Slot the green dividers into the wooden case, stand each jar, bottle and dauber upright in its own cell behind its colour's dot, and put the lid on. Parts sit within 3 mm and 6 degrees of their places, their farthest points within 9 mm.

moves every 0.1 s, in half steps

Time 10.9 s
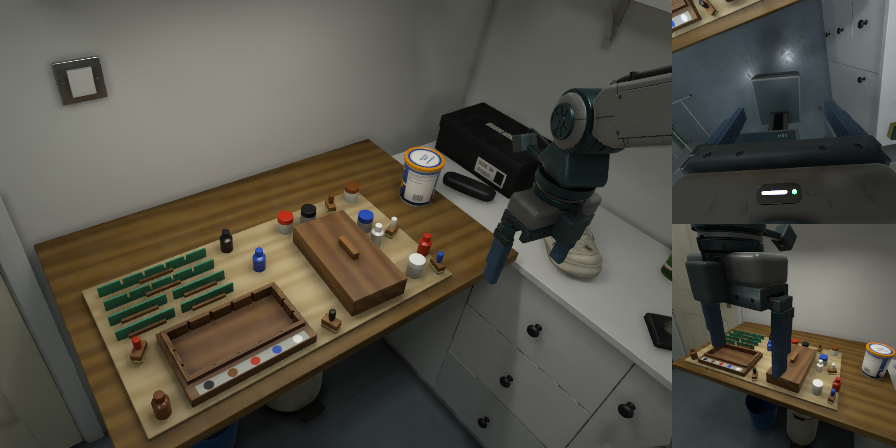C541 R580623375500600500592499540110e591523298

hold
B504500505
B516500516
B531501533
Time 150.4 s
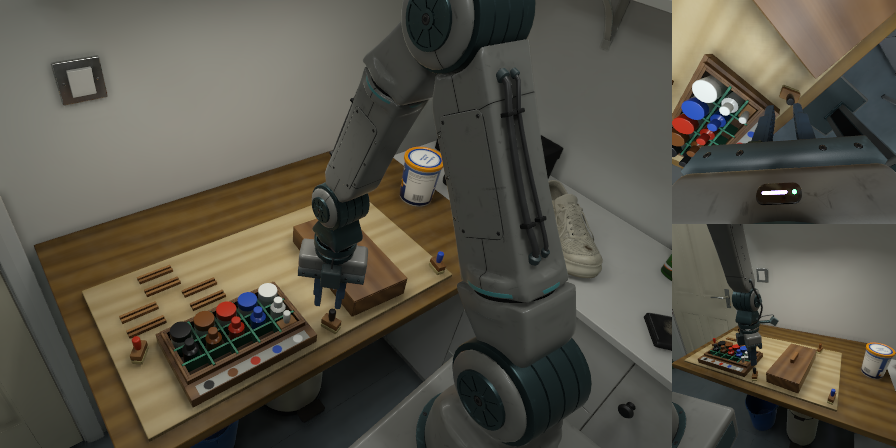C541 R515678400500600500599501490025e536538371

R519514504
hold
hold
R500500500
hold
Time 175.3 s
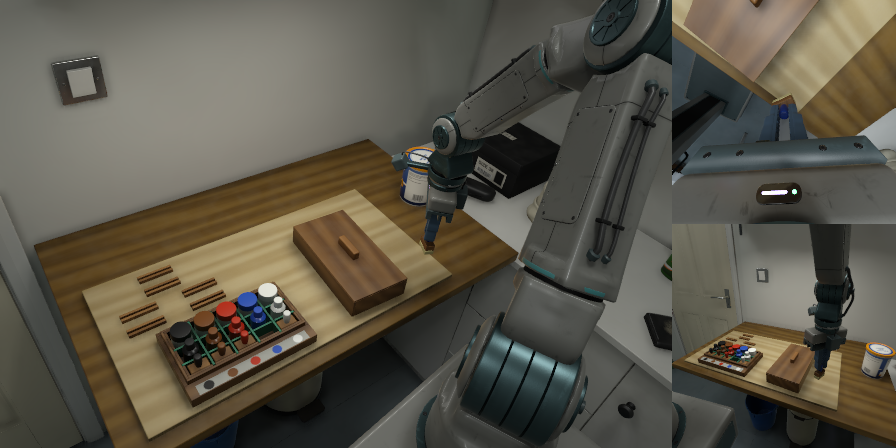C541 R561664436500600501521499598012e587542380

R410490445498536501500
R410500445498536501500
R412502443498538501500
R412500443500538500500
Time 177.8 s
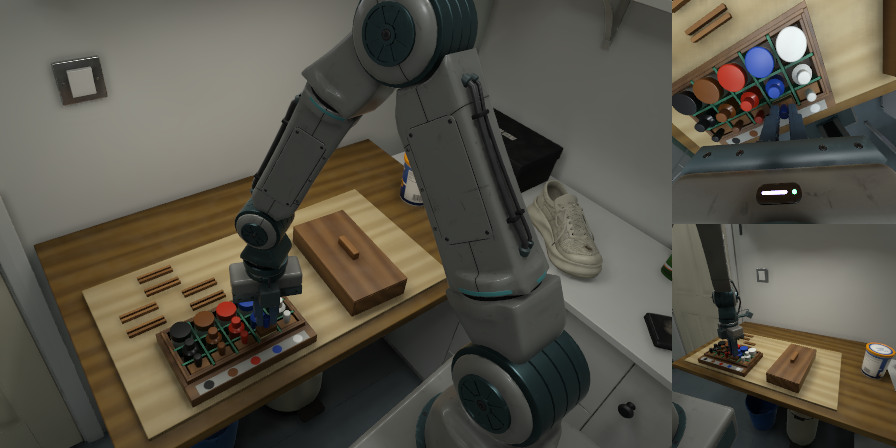C541 R487681390500600500597500526012e525544373

R500522500501502502500
R498514501
R500508500
hold
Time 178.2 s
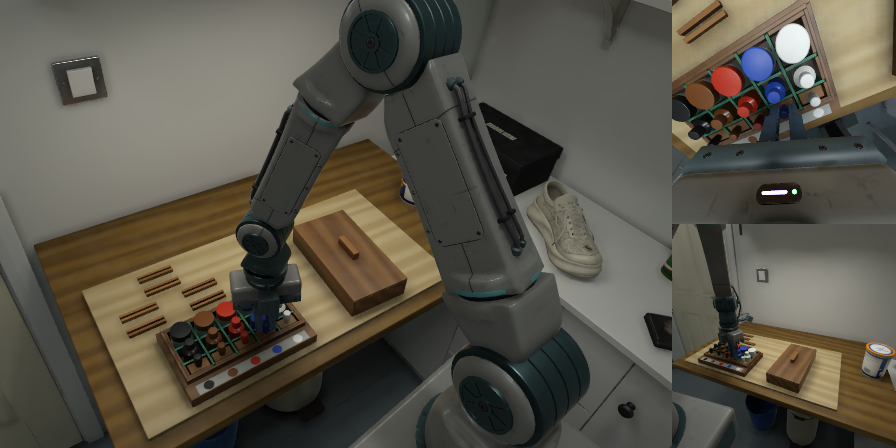C541 R487685390499600501597500525012e522546374

hold
R500500500
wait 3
R500500500500500500510
R500500500500500500507
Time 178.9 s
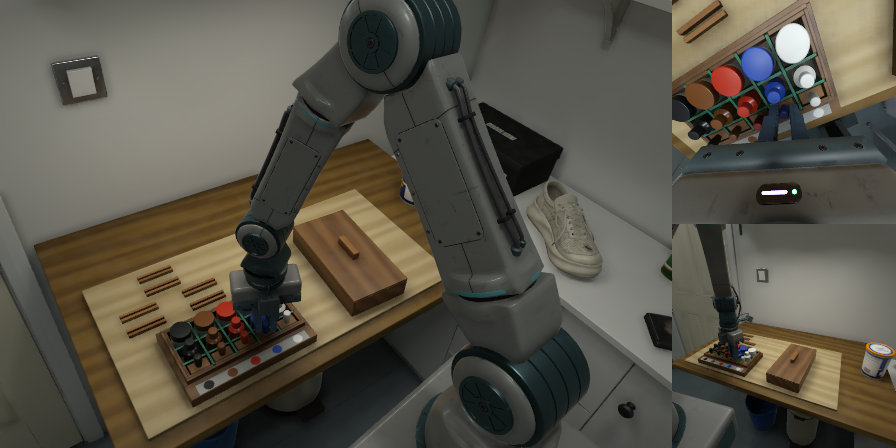C541 R487685390500600501597500525022e522546374

hold
hold
R500490500
R500468500
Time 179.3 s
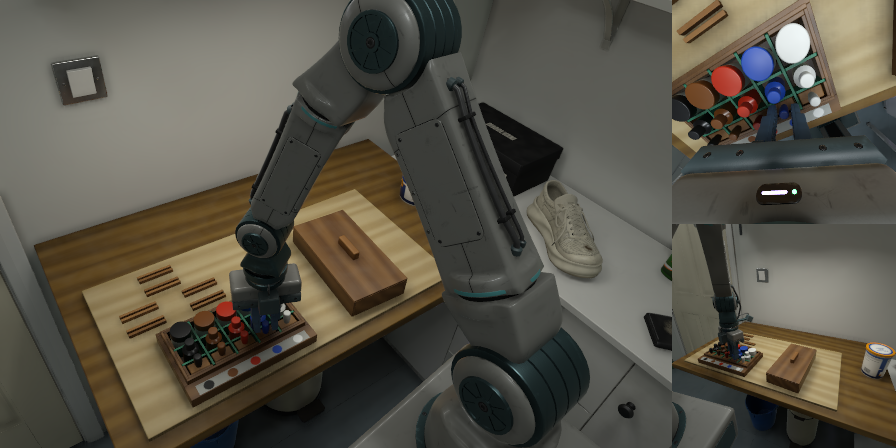C541 R487684390500600501597500525019e523545374

R512454514500498500500
R534456544500492500500
R554472574498486501500
R563486590498484501500
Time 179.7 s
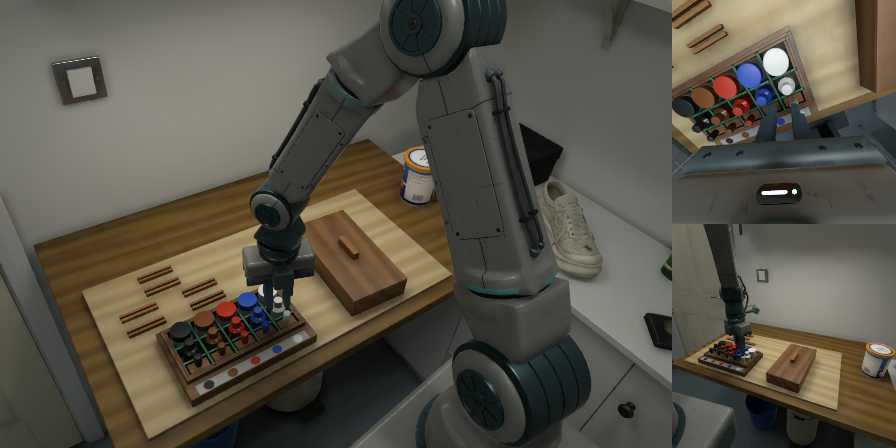C541 R493675399499600500595501530019e534541375

R565496594500484500511
R567500593502484499500
R567502593499484498500
R567500593500484500500e559520545
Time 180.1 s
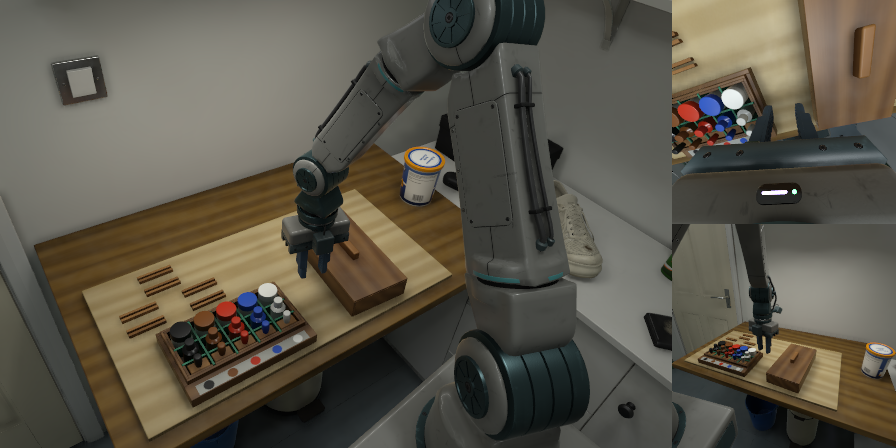C541 R508675419500600500591500542030e546544384

R565500591500486500500e558522540
R563500588502486499500e553524537
R554500577502488499500e544522530
R539500555500490500500e531516521
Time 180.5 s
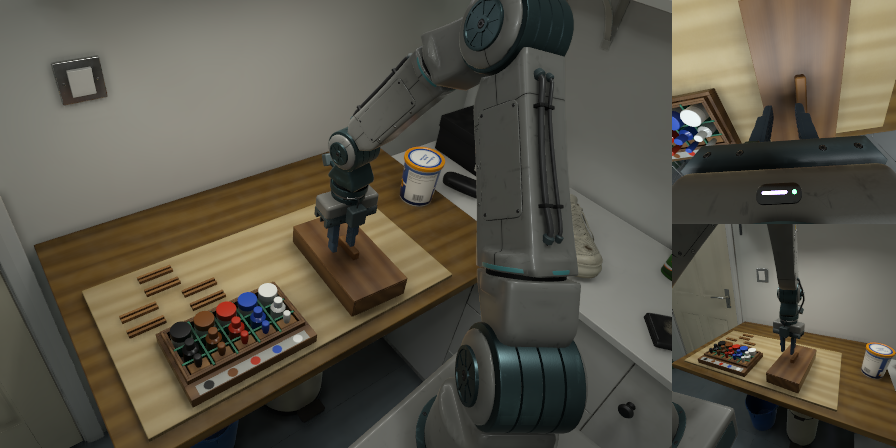C541 R521675437500600500586500551030e558549392

R524500532500494500500e517510511
R509500513
hold
hold
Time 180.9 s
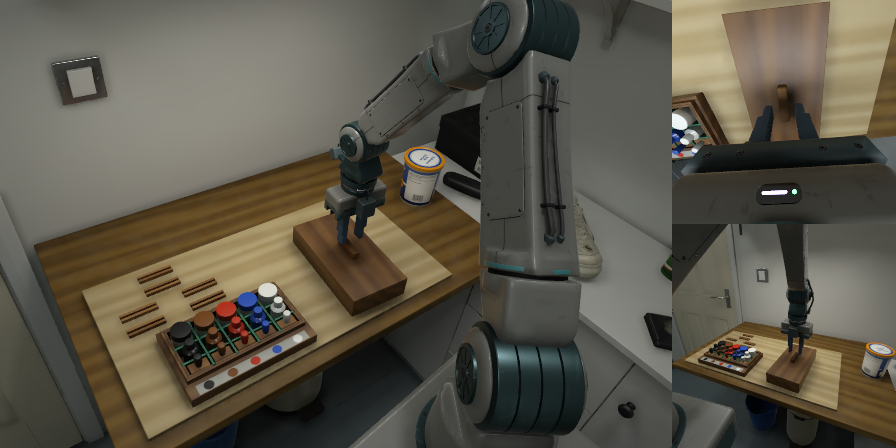C541 R525675442500600500585500553030e560550394

hold
hold
R502520499
R502538499
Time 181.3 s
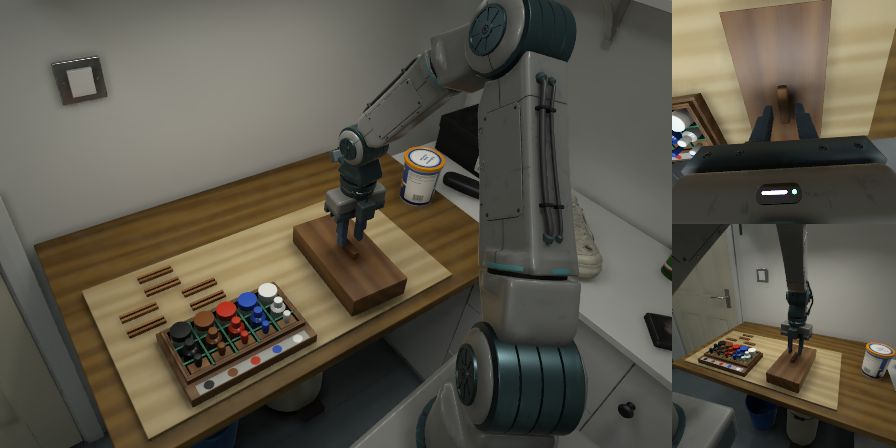C541 R525678441500600500585500553030e560551395

R499538498
R497526499
R500512500
hold
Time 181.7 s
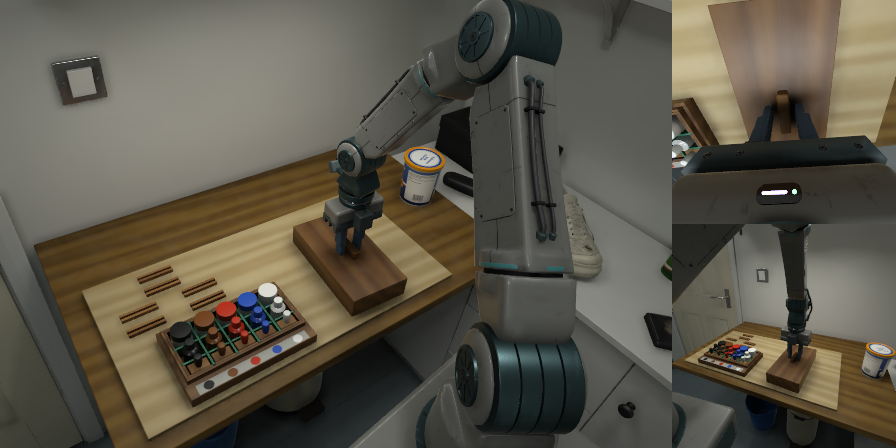C541 R525683441500600500585500553030e558554398

hold
R500500500500500500470
hold
hold
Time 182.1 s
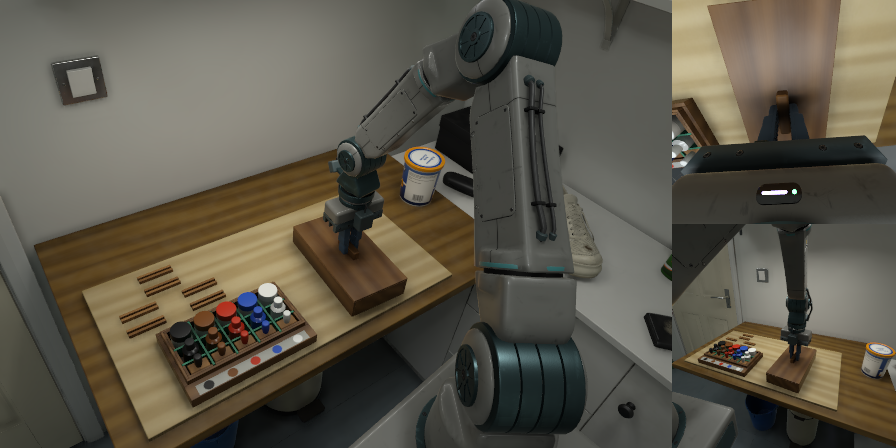C541 R525683441500600500585500553015e558554398

hold
R500496500
R499476498500506500500
R497450495500514500500
R486426486500524500500
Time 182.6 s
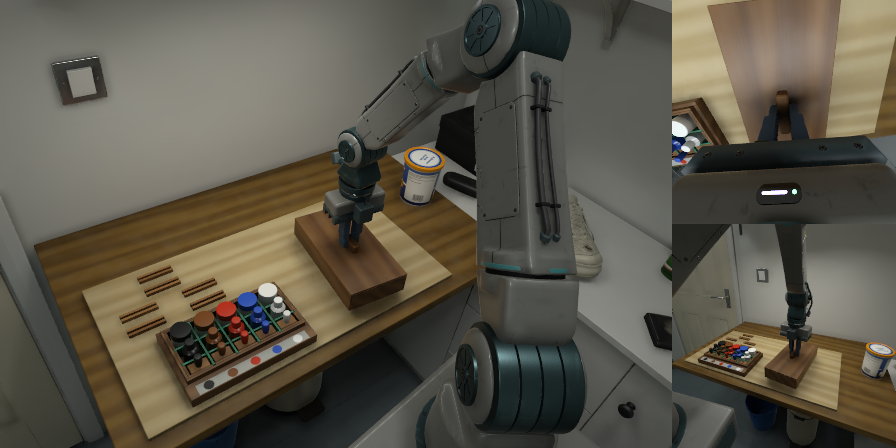C541 R524676441500600500588500547015e558551395

R474416476500532500500
R465430466500536500500
R461452459500538500500
R456474455500538500500
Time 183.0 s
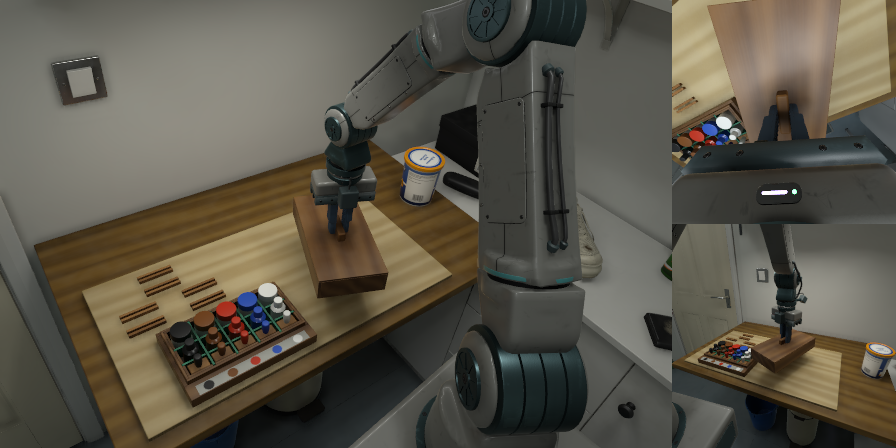C541 R516662433500600500598500521015e554542383

R452486453500538500500
R451494451500536500500
R450496454500536500500e471492481
R452498453500536500500
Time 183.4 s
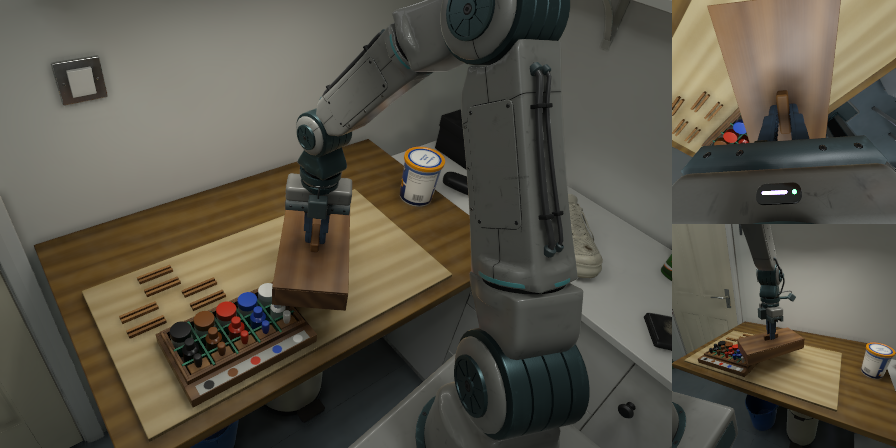C541 R505661423500600500600500493015e547539377

R452500453500538500500
R451500451498538501500
R451498451498536501500
R453498455500536500500
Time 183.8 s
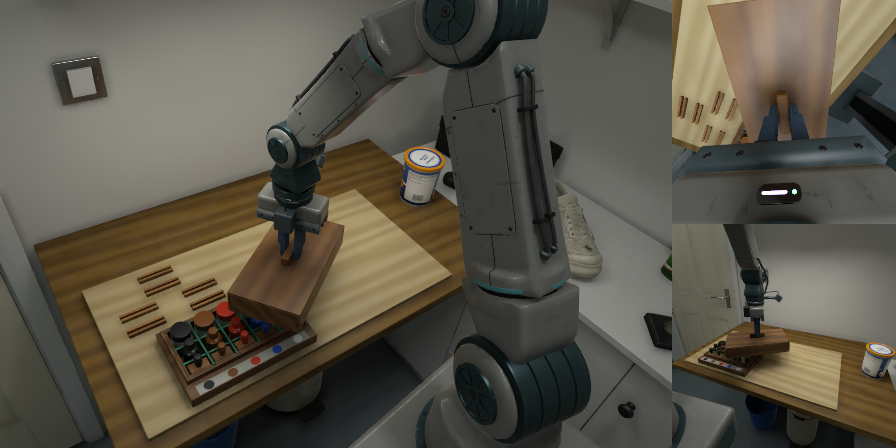C541 R494661413500600500594500465015e540537373

R452498453500538500500
R451500451500538500500
R452502453500536500500
R452502453500536500500
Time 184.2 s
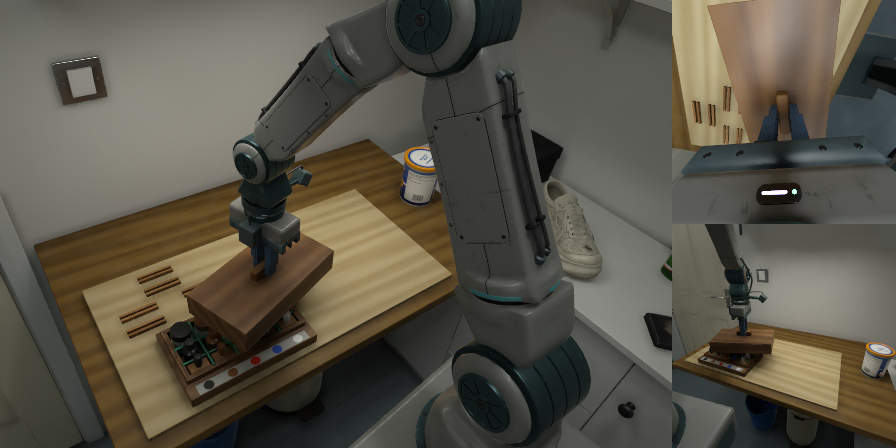C541 R484662403500600500580500441015e532537367

R452502453500538500500
R455504453500536500500
R459506457500532500500
R470508469501524502500
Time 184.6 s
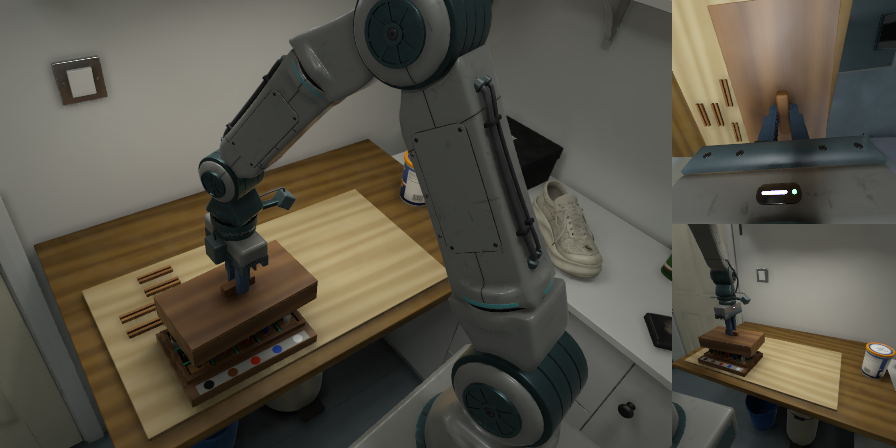C541 R474663393500600500563500422015e525538362

R482508483501514502500
R493506493500506500500
hold
hold
hold
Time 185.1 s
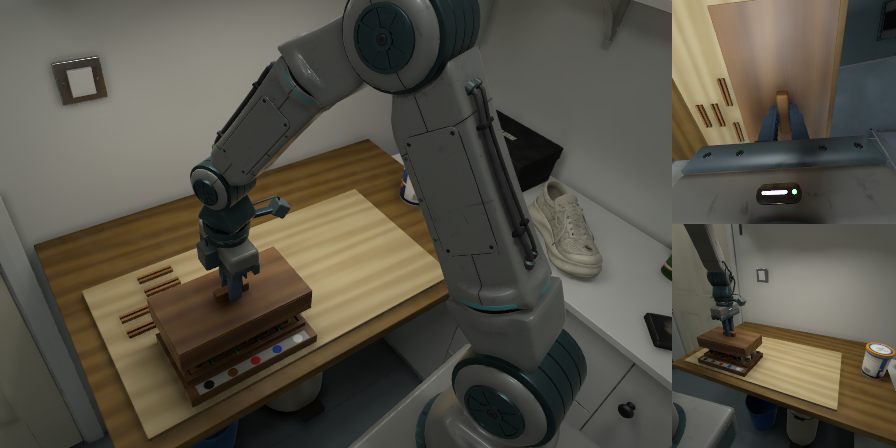C541 R472664392500600501559501419015e522539361

R502518499
R502536499500502500500
R500540500
R500530500
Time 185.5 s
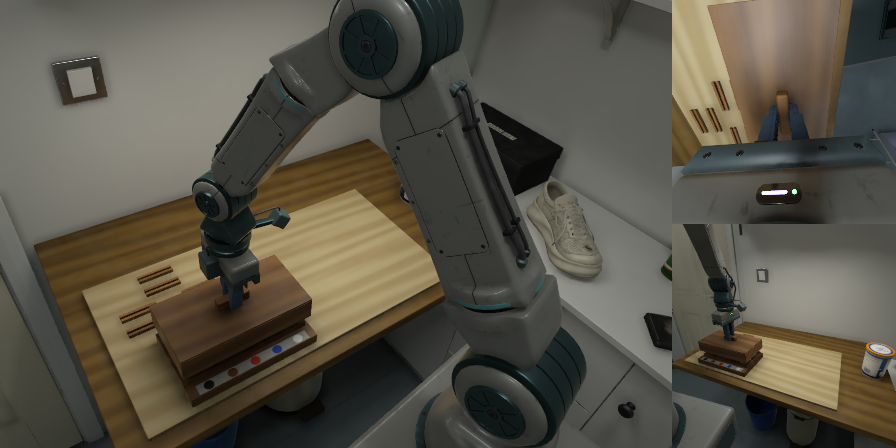C541 R473672392500600501558500419015e518542364

R500520500
R500512500
R500510500
R501510502
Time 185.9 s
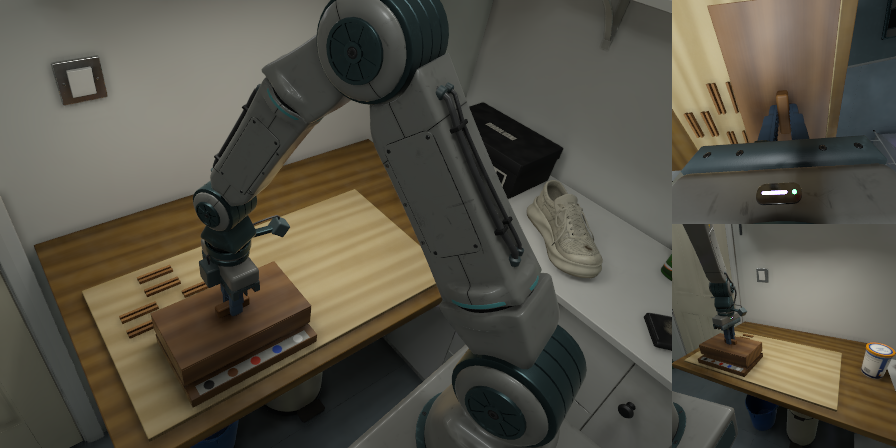C541 R473674391500600501558501419015e517543364

R501506502
hold
hold
R502504499
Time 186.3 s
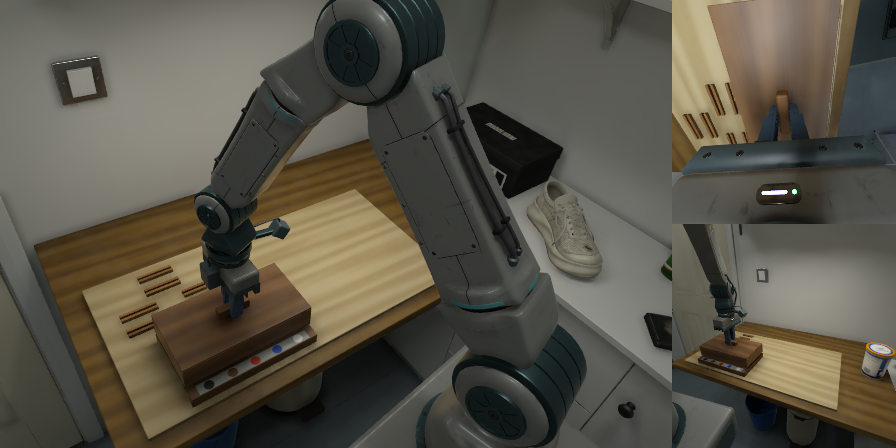C541 R473675392500600501558501419015e516544365

R500510500
R500512500e498508511
R500508500
R500506500
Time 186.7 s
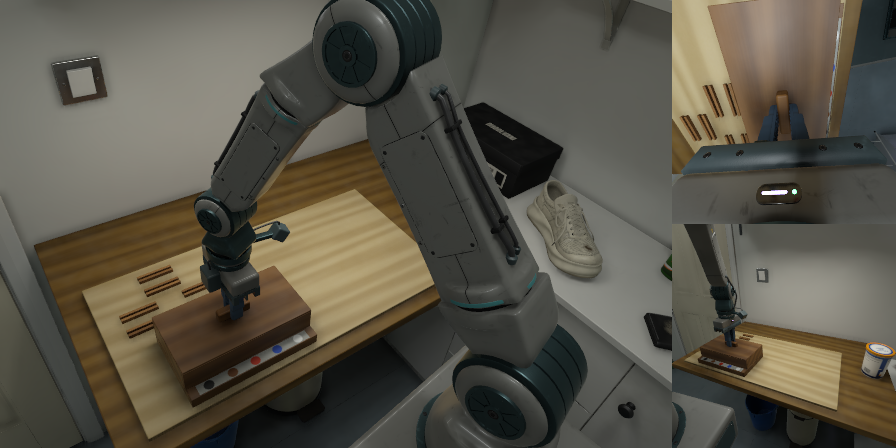C541 R473677392500600501558500419015e516545366

hold
hold
R500500500
hold
hold
hold
R500498500
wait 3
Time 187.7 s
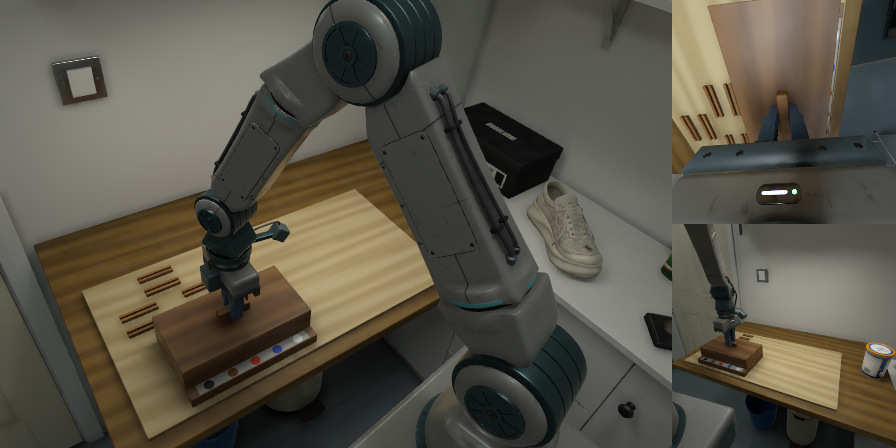C541 R473677392500600501558500419015e516545366

R500500500500500500510
R500500500500500500506
hold
hold
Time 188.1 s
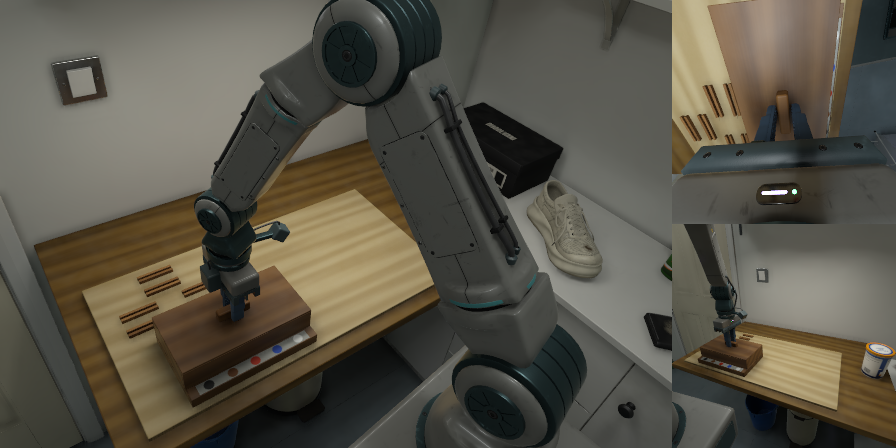C541 R473677392500600501558500419021e516545366

R500496500
R500480500
R500460500500500500539
R502432499
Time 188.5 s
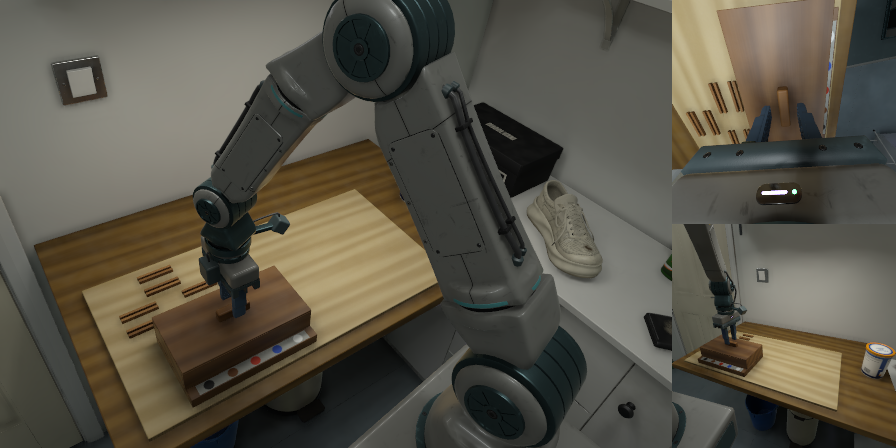C541 R473671392500600501558501419051e518543364

R502414499
R502410499
R500422500
R500446500
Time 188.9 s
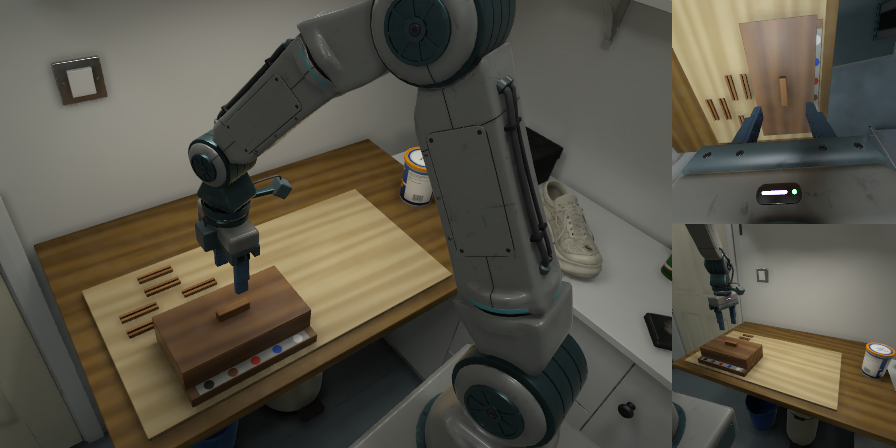C541 R473653392500600501558501419060e528535357

R500470500
R500488500
hold
hold
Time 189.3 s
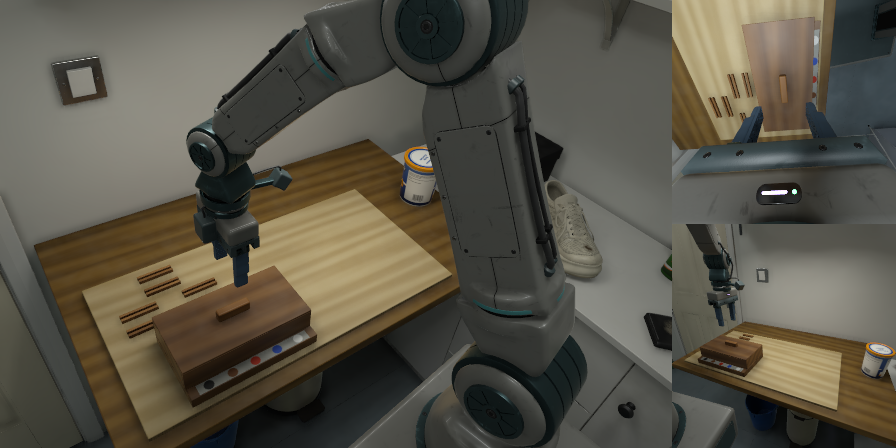C541 R473650392500600501558501419060e530533355

hold
hold
hold
hold
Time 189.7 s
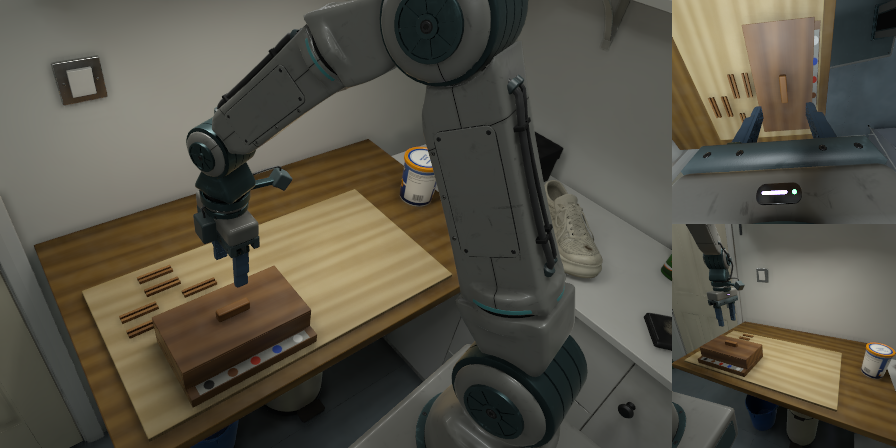C541 R473650392500600501558501419060e530533356

hold
hold
hold
hold
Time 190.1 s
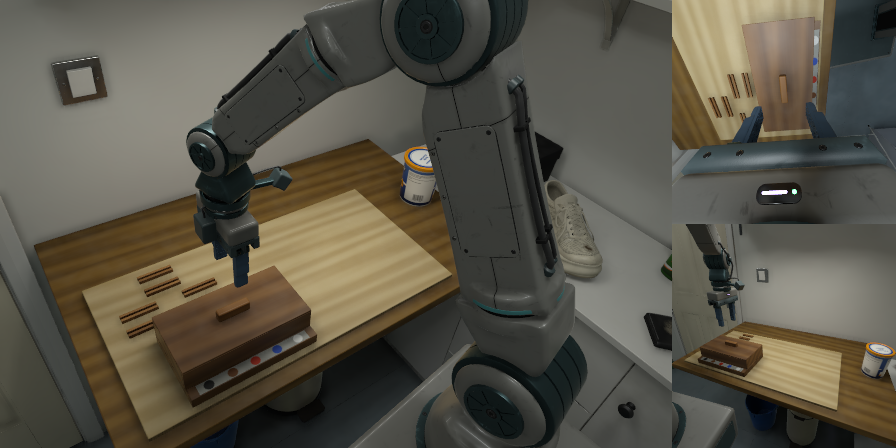C541 R473650392500600501558501419060e530533356

done
